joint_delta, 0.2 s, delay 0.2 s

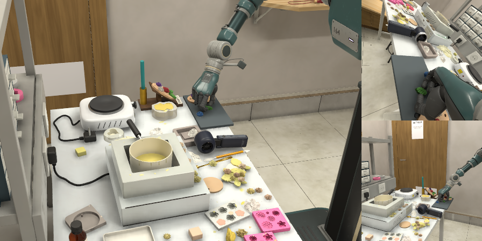R joints 43 75 -86 104 82 -17 -23, 412 -272 6, 0 1 -100, 71 70 0, 8, tips 18 30 107, 18 62 108, 6 44 74, -10 40 66, -21 39 60. Torso joints 724. Base. Camera 896 1092 831, -23 -82 -52, -97 26 2

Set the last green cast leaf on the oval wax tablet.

R506512506516495488511495t500503499i500497499m500500496r500500496l501500497 B500500500
